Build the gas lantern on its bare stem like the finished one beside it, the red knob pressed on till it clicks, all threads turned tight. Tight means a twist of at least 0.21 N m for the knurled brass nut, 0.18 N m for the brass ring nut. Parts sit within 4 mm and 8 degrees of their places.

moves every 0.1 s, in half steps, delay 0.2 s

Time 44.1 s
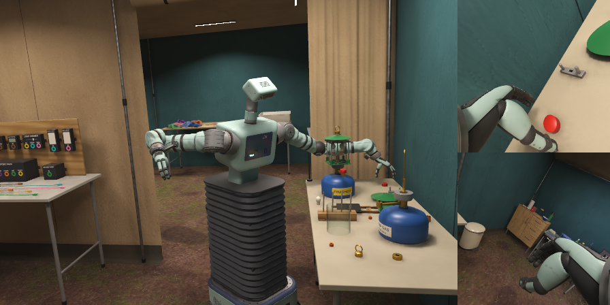C510 R430581592527593476502475403030t512518604i517560605m504560605e402563694 L717644755500600500411500546074t513504604i518418605m503418605e626599780

L498500501
hold
hold
hold
hold
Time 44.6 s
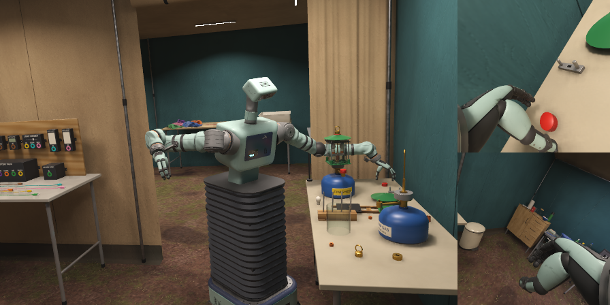C510 R430581592526593476502475403030t512518604i517560605m504560605e402563694 L717645755500600500411500546074t513504604i518418605m503418605e626600780

hold
L499496498
L498496497
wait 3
L498506501t500494500i500506500m500506500
L498516501t500488500i500511500m500511500
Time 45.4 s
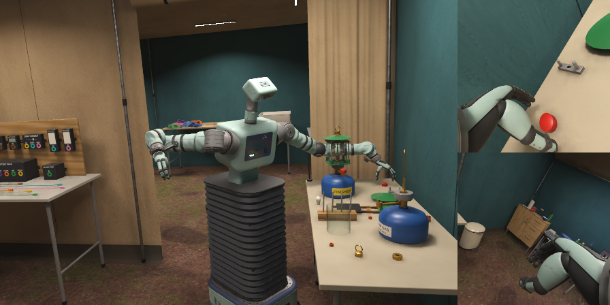C510 R430581592526593476502475403030t512518604i517560605m504560605e402563694 L717645755500600500411500546074t513504604i518418605m503418605e626600780

L498522501t499488500i500512500m500512500
L498524501i500506500
L498518501t500495500i500503500m500502500
L498510501t500499500i500502500m500502500
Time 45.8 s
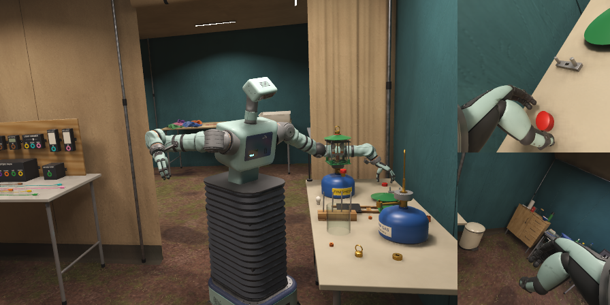C510 R430581592526593476502475403030t512518604i517560605m504560605e402563694 L717650755500600500411500546052t513493605i518429605m503428605e626602778

L498502501t500499500i500501500m500501500
L498498501t500492499i500506499m500504499
Lt500498500i500502500m500502500
Lt500496500i500503500m500502500
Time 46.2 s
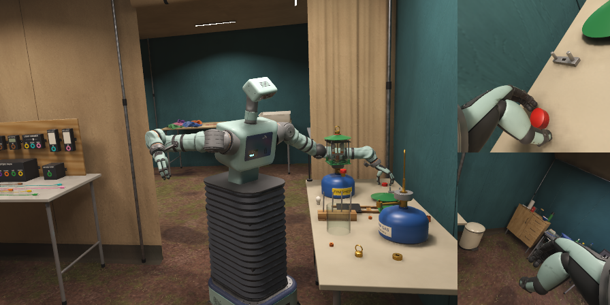C510 R430581592526593476502475403030t512518604i517560605m504560605e402563694 L717653755500600500411500546047t513490605i518431605m503431605e626602777

Lt500501500i500500501
Lt500501500
Lt500498500i500503500m500502500
Lt500496500i500506499m500505500
Lt500495500i500506499
Lt500496500i500505500m500505500
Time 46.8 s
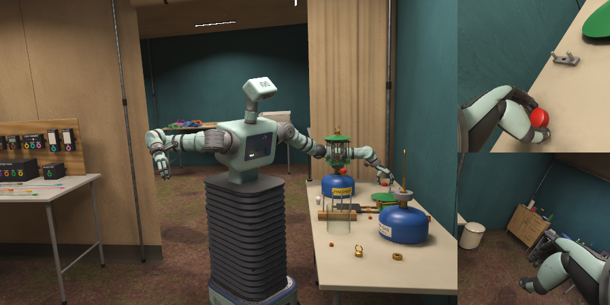C510 R430581592526593476502475403030t512518604i517560605m504560605e402563694 L717653755500600500411500546037t513485604i518437605m503435605e626602777

Lt500496500i500504500m500505500
Lt500496500i500504500m500505500
Lt500501500i500499500m500505500
Li500499500m500505500
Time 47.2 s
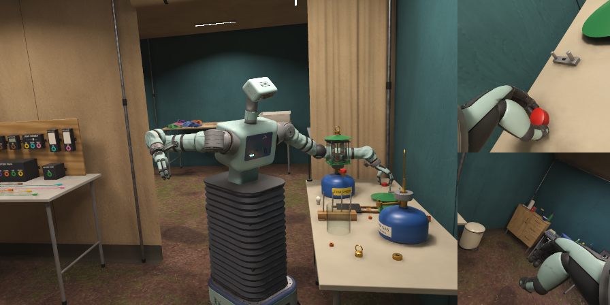C510 R430581592526593476502475403030t512518604i517560605m504560605e402563694 L717653755500600500411500546028t513482605i518441605m503441605e626602777

Lt500495499i500503499m500500499
Lt501486498i500508499m500501499
L499494498
L498476497t501487497i500508498m500504499
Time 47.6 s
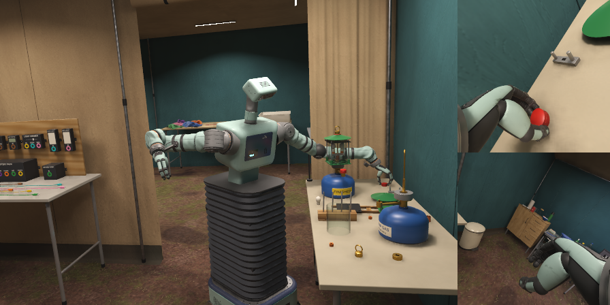C510 R430581592526593476502475403030t512518604i517560605m504560605e402563694 L717653755500600500411500546027t513481604i518442605m503442605e626602777

L495452493i499509498
L492426489498500504500t501486496i499511497m500506498
L491406484496500508500t501485496i499512497
L491392477495500511500t501483495m501506498
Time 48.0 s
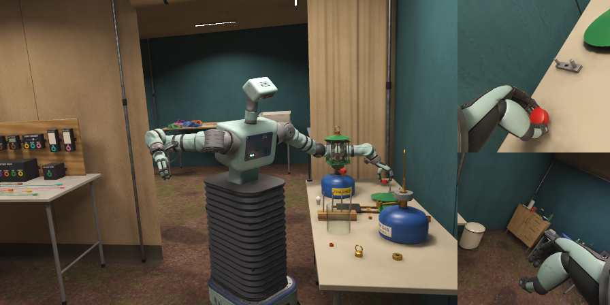C510 R430581592526593476502475403030t512518604i517560605m504560605e402563694 L716643753499600499411499546025t513480604i518442605m503443605e626599780

L489384474494500512500t501481495i500514496m501507498
L488380472494500512500
L488378472495500513500
L488378469495502513500
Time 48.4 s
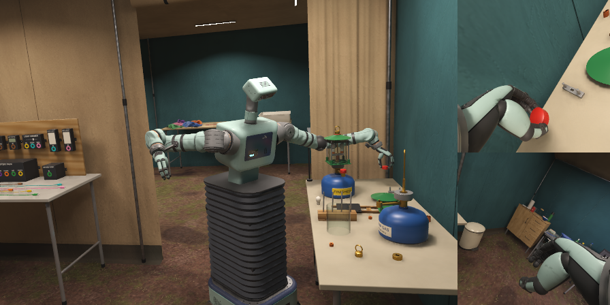C510 R430581592526593476502475403030t512518604i517560605m504560605e402563694 L714619747491599495411494546025t513480604i518442605m504443605e630587783

L488380469495502513500
L487382470498500514500
L487380470498500514500
L487380468496502512500
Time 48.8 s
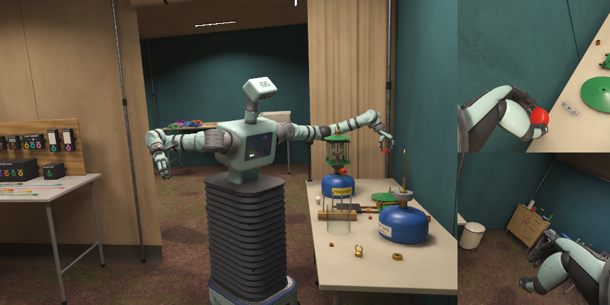C510 R430581592526593476502475403030t512518604i517560605m504560605e402563694 L711593740480598493413486547025t513480604i519443605m504443605e636571780

L485382464498502511500e520434452
L483384461500502510500e522440441
L481386455499502508500
L478388447499502508500
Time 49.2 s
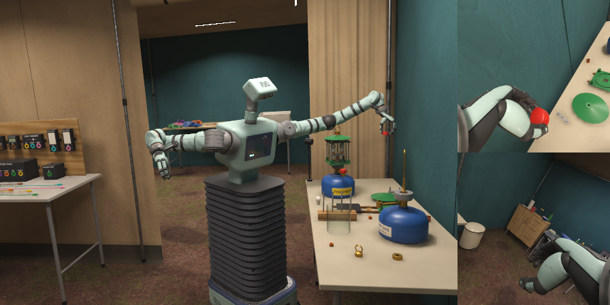C510 R430581592526593476501475403030t512518604i517560605m504560605e402563694 L708568733471595492415478548025t513480604i519443605m504443605e641556769

L475392439500504507500
L471398430502504506500
L467406421502502503500
L462422410502502503500t503480494m500506498
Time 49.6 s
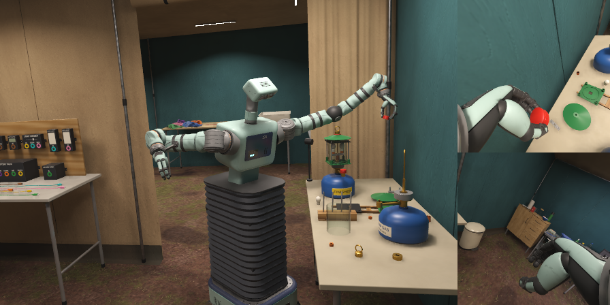C510 R430581592526593476502475403030t512518604i517560605m504560605e402563695 L703545719465593493418473549025t513480604i519443605m504443605e644541751

L459436402502504503500
L457456396503504500500
L455476390503502500500
L455496390503502500500
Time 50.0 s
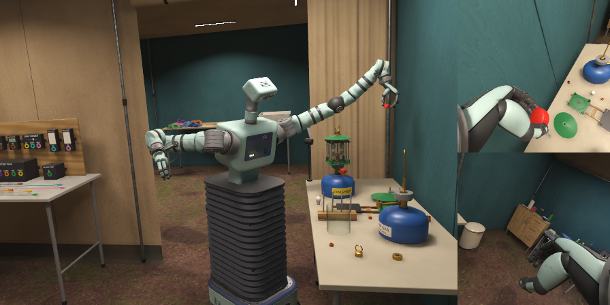C510 R430581592526593476501475403030t512518604i517560605m504560605e402563695 L695532698463593496419470550024t513480604i519443605m504443605e641530734

L456510392503502498500
L456522394502502496500
L454530396502502496500
L455536397504500495500
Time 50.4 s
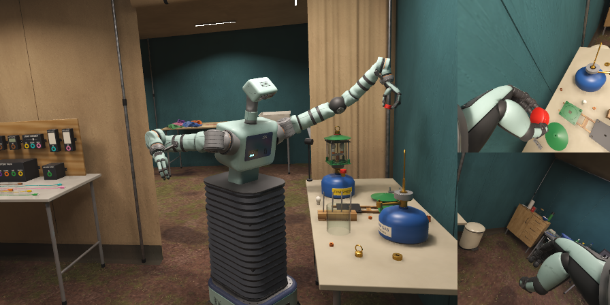C510 R430581592526593476502475403030t512518604i517560605m504560605e402563695 L685534673464593500419469551024t513480604i519443605m504443605e640533723

L454540398503500493500
L451546402501500492500
L452552407501500492500
L453558411500500490500
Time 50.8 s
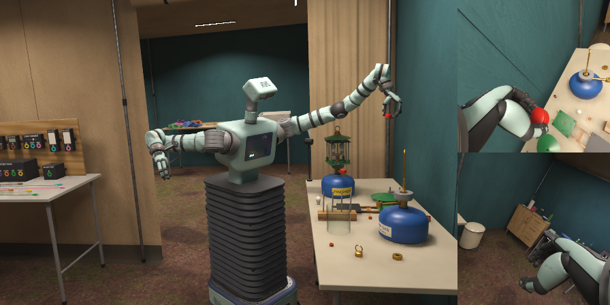C510 R430581592526593476501475403030t512518604i517560605m504560605e402563695 L675544650469595503418472550024t513480604i519443605m504443605e638538712

L451562415500500490500
L450568421500500490500
L450574425499498488500
L450580432498498487500
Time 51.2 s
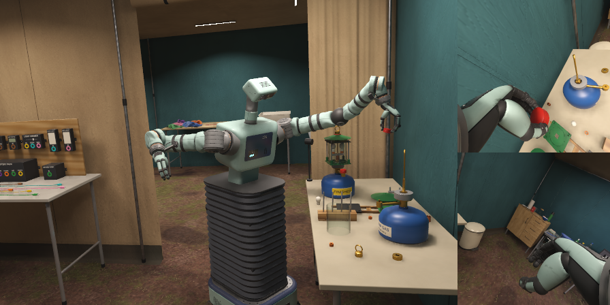C510 R430581592527593476501475403030t512518604i517560605m504560605e402563695 L664559630477597505416478549024t513480604i519443605m504443605e635547702

L451584437498498487500
L452588441497498485500
L452588445495498486500
L453588447496498488500
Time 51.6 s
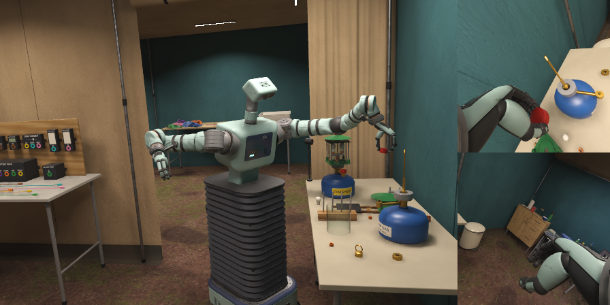C510 R430581592527593476501475403030t512518604i517560605m504560605e402563695 L654578615488599504413487548024t513480604i519443605m504443605e632557695

L455586449496498488500
L460572457496498488500
L470554467496498491500
L481536479497500495500
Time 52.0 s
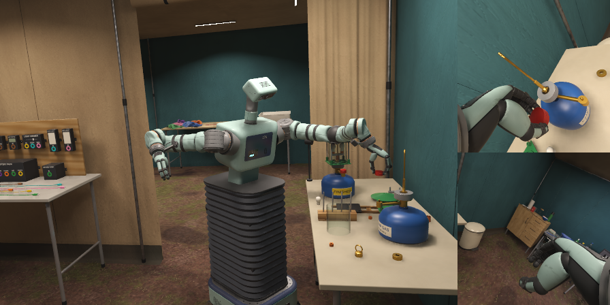C510 R430581592527593476501475403030t512518604i517560605m504560605e402563695 L644597603497600501412497547024t513480604i519443605m504443605e625567687

L489520491498500497500
L495508496
hold
hold
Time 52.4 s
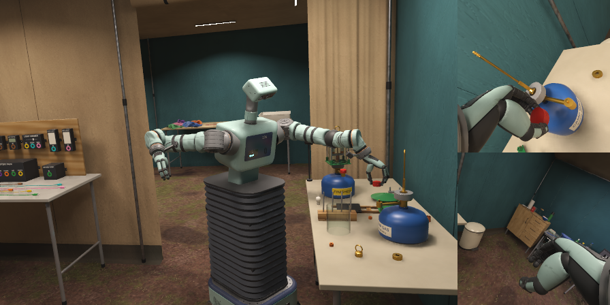C510 R430581592527593476501475403030t512518604i517560605m504560605e402563695 L641603599500600500411500546024t513480604i519443605m504443605e622569685

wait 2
L501496504
L500498507
L500498507
hold
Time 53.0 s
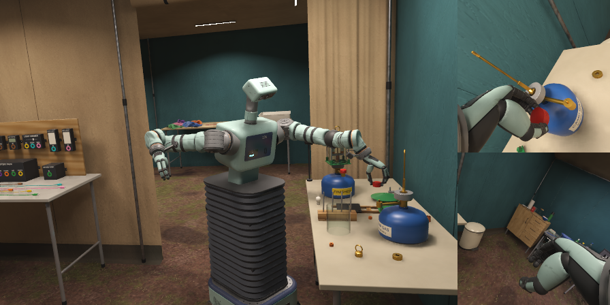C510 R430581592527593476501475403030t512518604i517560605m504560605e402563695 L641603599500600500411500546024t513480604i519443605m504443605e622570685

hold
B501499500
B505492500
L501496502 B513481499
B519473499
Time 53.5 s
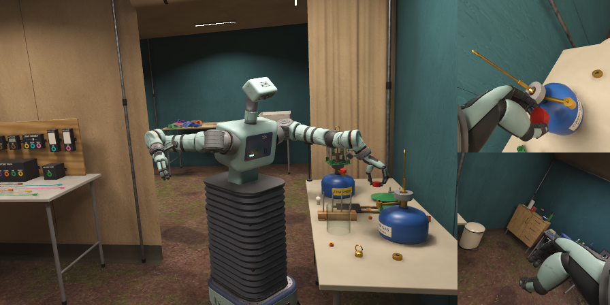C510 R430581592527593476501475403030t512518604i517560605m504560605e402563693 L641603599500600500411500546024t513480604i519443605m504443605e622570683

B519473499
B513482500
hold
hold
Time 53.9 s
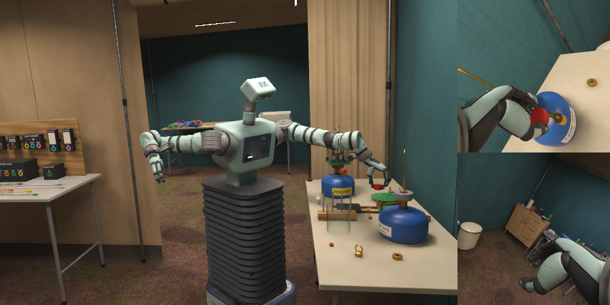C510 R426582577527594477501476403030t512518604i517560605m504560605e398563681 L637604584500600501412500547024t513480604i519443605m504443605e618570671

hold
Lt501481495i498514496
hold
hold
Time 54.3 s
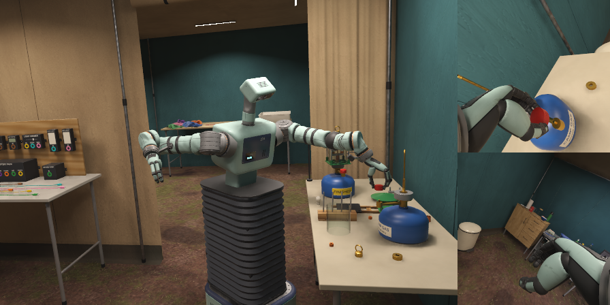C510 R427580580526593475501474403030t512518604i517560605m504560605e399563682 L638603587500600499411500546024t513480604i519443605m504443605e619570671

hold
hold
hold
hold
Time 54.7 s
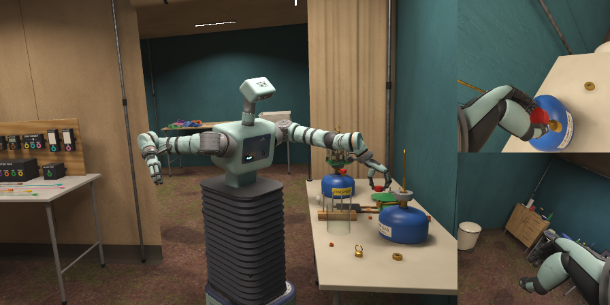C510 R426581578527593476501475403030t512518604i517560605m504560605e398563681 L637603585500600500411500546025t513480605i517443605m503444605e619570671

L501502502500508500500
L501508502500518500500
L503512505498528501500
L505514507497534502500
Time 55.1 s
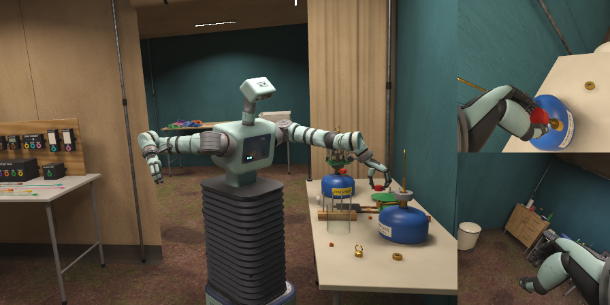C510 R426581578527593476501475403030t512518604i517560605m504560605e398563681 L638604585500600500414500550025t513480605i517443605m503444605e620571672

L503514505497534502500
L502512503498528501500
L501512502498516501500
L498514501
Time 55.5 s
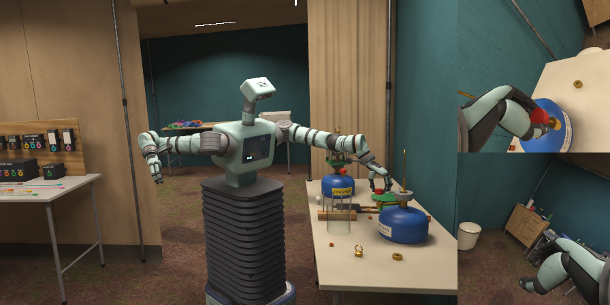C510 R426581578526593476501475403030t512518604i517560605m504560605e398563681 L639608586499600499428500570025t513480605i517443605m503444605e624574677

L500508503
L500502503
hold
hold
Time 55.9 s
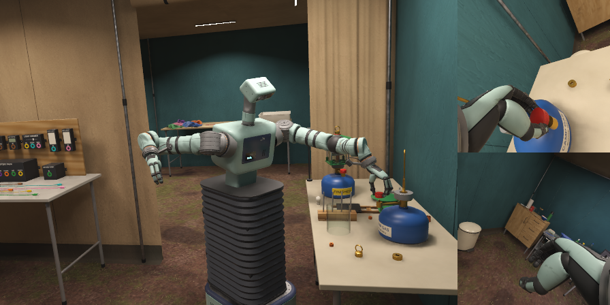C510 R426581578527593476501475403030t512518604i517560605m504560605e398563681 L639611586499600498431500573025t513480605i517443605m503444605e624575678

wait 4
L500496503t500480495m501505499
hold
hold
L500500503
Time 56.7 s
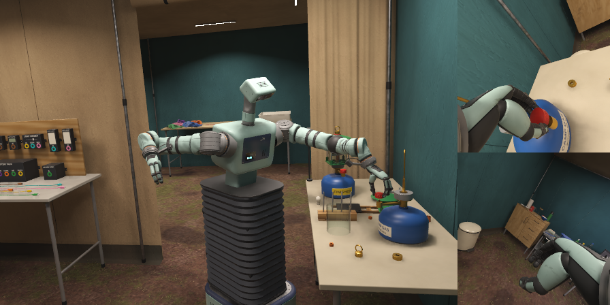C510 R426581578527593476501475403030t512518604i517560605m504560605e398563681 L638611586498600498431500573025t512480605i517443605m504443605e624575678

L501504502501502502500
L501506502502502503500
L501506502
L500506503
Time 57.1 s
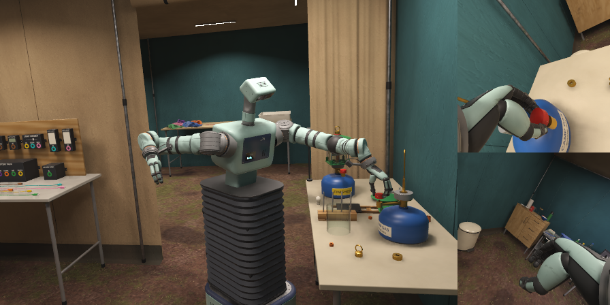C510 R426581578527593476501475403030t512518604i517560605m504560605e398563681 L638612585498600499432499573025t511480605i517443605m504443606e623576677

L501504504
L501502504
L500502503t503481494m500506498
L500502503
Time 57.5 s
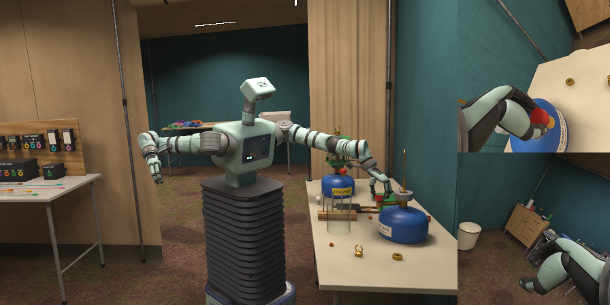C510 R426581578527593476501475403030t512518604i517560605m504560605e398563681 L638613585497600499432498573025t512480605i517443605m504443606e623576678

hold
hold
hold
Lt501489498i500508498m500503499
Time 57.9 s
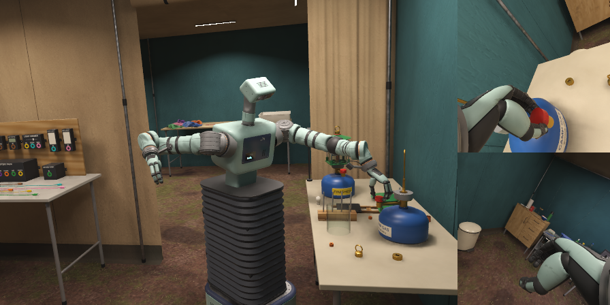C510 R426581578527593476501475403030t512518604i517560605m504560605e398563681 L638614585497600499432498573025t512480604i517442605m504443605e623577678

Lt500499500i500501500m500501500
Lt500501500i500499500m500499500
Lt500501500i500498500m500498500
Lt500502500i500498500m500497500
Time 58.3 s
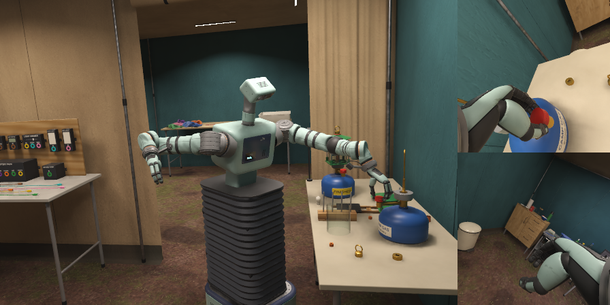C510 R426581578527593476501475403030t512518604i517560605m504560605e398563681 L638614585497600499432498573027t513482605i517441606m504442606e623577678

Lt500502500i500498500m500497500
Lt500505500i500494500m500494500
Lt500504500i500495500
Li500497500
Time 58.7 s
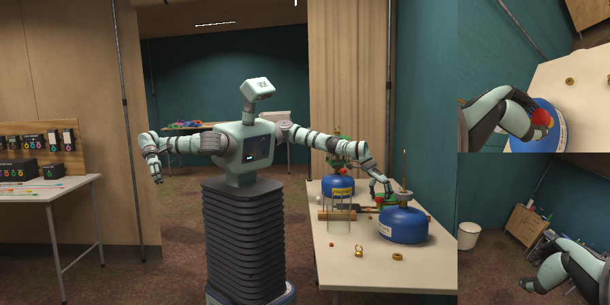C510 R426581578527593476501475403030t512518604i517560605m504560605e398563681 L638614585497600499432498573033t512484605i518438606m504438606e623577678

Lt500501500
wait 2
L501494502
L501486502
L500478503
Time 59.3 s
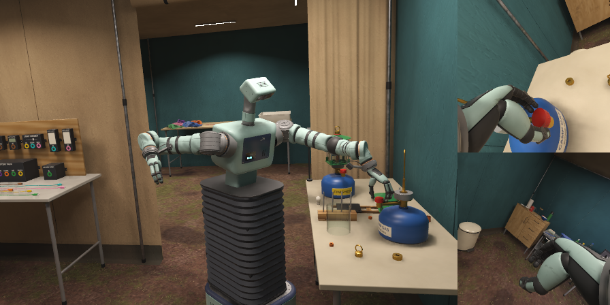C510 R426581578527593476501475403030t512518604i517560605m504560605e398563681 L638614585497600500432498573039t512487605i518435606m504435606e623577677

L498470504499500496500
L500470503501500494500
L500480503502500496500
L500490503
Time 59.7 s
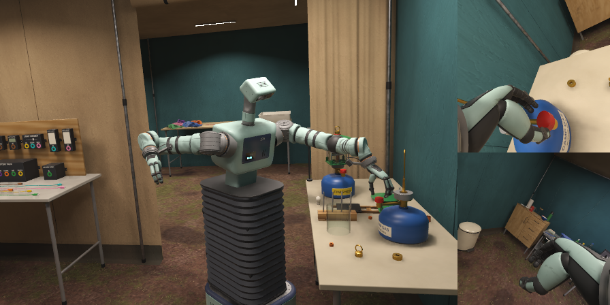C510 R426581578527593476501475403030t512518604i517560605m504560605e398563681 L638609585499600500432500573039t512487605i518435606m504435606e623574677

hold
hold
Lt500497500i500503500m500503500
Lt500494500i500506500m500506500
hold
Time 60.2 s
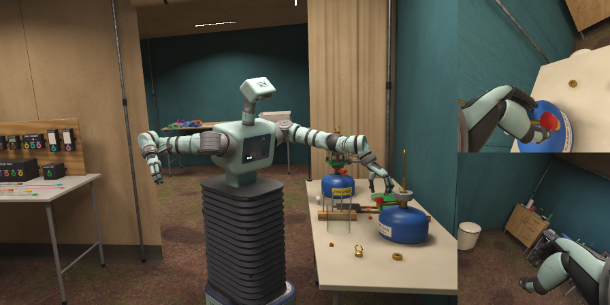C510 R426581578527593476501475403030t512518604i517560605m504560605e398563681 L638608585500600500432500573039t512487605i518435606m504435606e623574677

Lt500495500i500506500m500506500
Lt500495500i500506500m500506500
Lt500495500i500506500m500506500
Lt500495500i500506500m500506500
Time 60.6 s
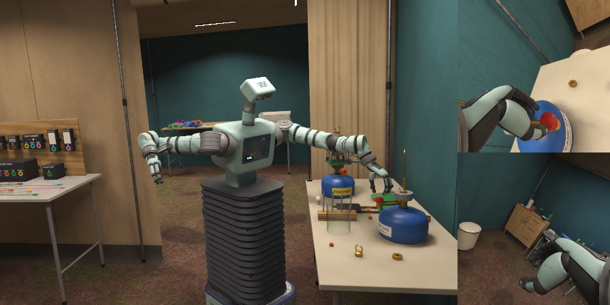C510 R426581578527593476501475403030t512518604i517560605m504560605e398563681 L638608585500600500432500573025t512480605i518443606m504443606e623574677

Lt500495500i500506500m500506500
Lt500495500i500506500m500506500
Lt500494500i500507500m500506500
Lt500494500i500507500m500506500
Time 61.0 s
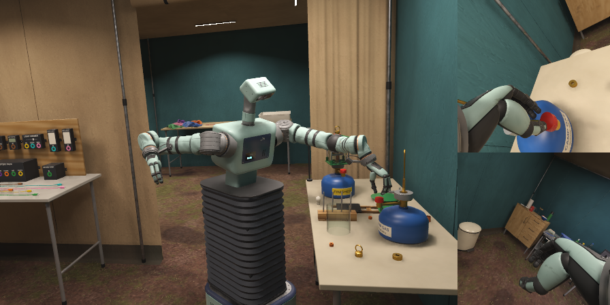C510 R426581578527593476501475403030t512518604i517560605m504560605e398563681 L638608585500600500432500573012t513475605i518450606m504450606e623574677

Lt500494499i500507499m500506499
Lt500494499
L500502503t500495500
L500506503t500496500
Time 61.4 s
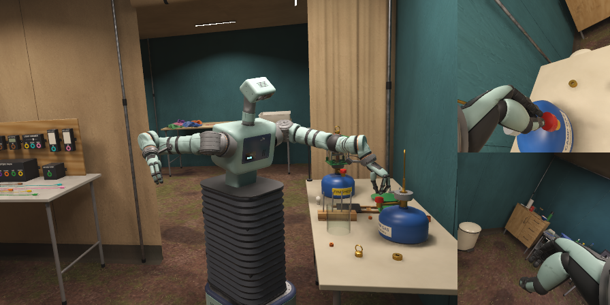C510 R426581578527593476501475403030t512518604i517560605m504560605e398563681 L638608585500600500432500573000t513468604i518458605m504457605e623574677

L501508504t500498500
L501508504t501491497i499507498m500504499
L500508503t501496499i500504499m500502500
L500508503t501496499
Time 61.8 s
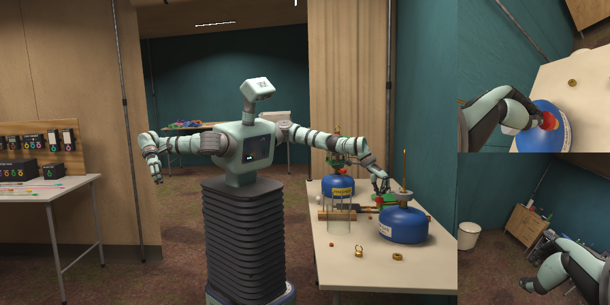C510 R426581578527593476501475403030t512518604i517560605m504560605e398563681 L638610585500600501432500573000t512466605i518458605m504458605e623575677

L500508503
L500510503t501494498i499504498m500501499
L500514503t502484493i498511495m500505497
L501518502t504471483i497520489m501509494
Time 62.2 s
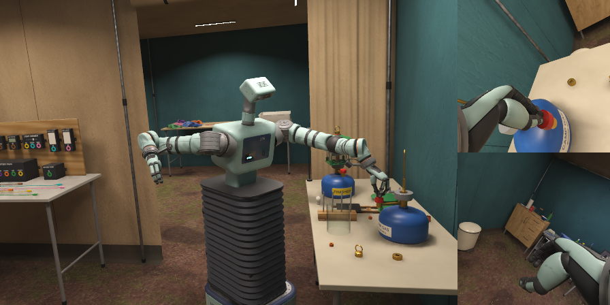C510 R426581578527593476501475403030t512518604i517560605m504560605e398563681 L638611586500600500432500573000t512465605i518458605m504459605e623576677

L504520502t507464477i498525485m501512493
L504522502
L498524504t507470480
L496526505t507471480
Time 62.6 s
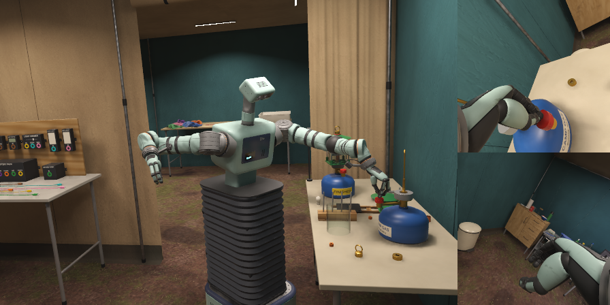C510 R426581578527593476501475403030t512518604i517560605m504560605e398563681 L639612585500600499432501573000t511458602i518461604m503460604e623576677

L496530505
hold
L496532505
Lt506473481i497520487m501510494
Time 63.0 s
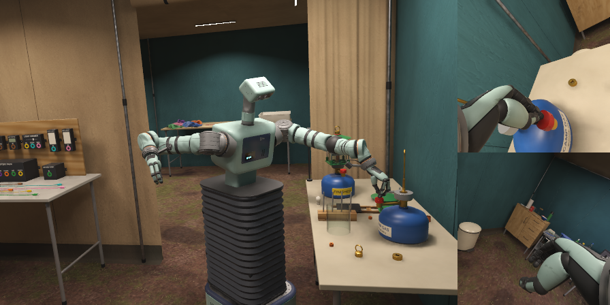C510 R426581578527593476501475403030t512518604i517560605m504560605e398563681 L639612585501600499432501573000t511459602i518462604m504460604e623576677

L496530505t504479487i499515492m501507496
L496526505t502486492i500510495m500504498
L496520505t501494496i501505498m500501500
L502516506t501502499i504499500m501499501
L502510506t501504499i505498501m500499501
L501504504i502496502m500498502
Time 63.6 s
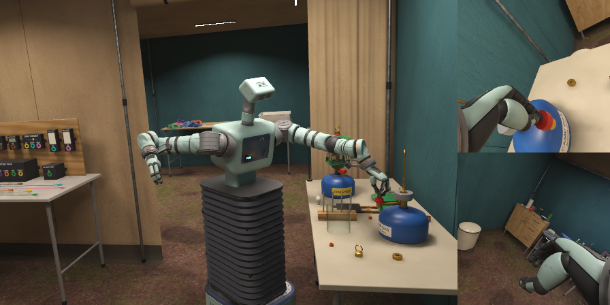C510 R425581578527593476501475403030t512518604i517560605m504560605e398563681 L638612585501600500432501573000t511460601i518462604m502460604e623576677

L500500503m499498502
L500496503t499502500
L500492503
L500492503i501498501
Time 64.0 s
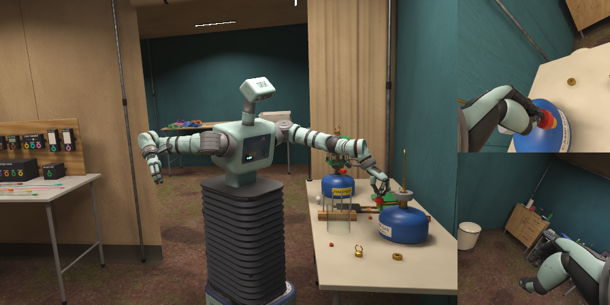C510 R426581578527593476501475403030t512518604i517560605m504560605e398563681 L638612586500600500432500573000t511462601i520460605m502460604e623576677

hold
hold
Lt499495499i499504499m501502499
L500496503t500488495i498509496m501505497
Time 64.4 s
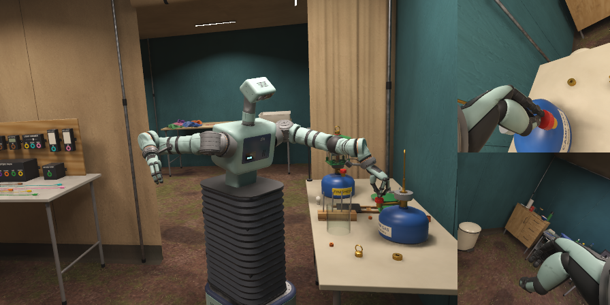C510 R426581578527593476501475403030t512518604i517560605m504560605e398563681 L638611586500600500432500573000t510463601i521458605m502458606e623576677

L501486502t500496498i499503499m500500499
L501474504t499512502i500488503m500487502
L500462510t499523503i500474504m500482501
L499452516500502500500t499523502m501484500e513476508
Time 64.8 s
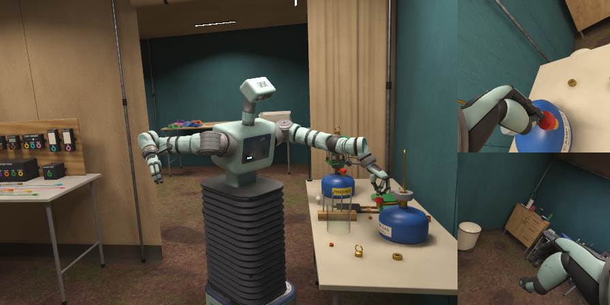C510 R426581578527593476501475403030t512518604i517560605m504560605e398563681 L638608586500600500432500573000t510462600i520461604m501455606e623574677

L499438530504504502500t500515501i500482500m501490499e520468518
L500424549506506505500t501506500i499493498m501495499
L499416562510510508500t502502501
L499410572513514508500t502500501i498500499
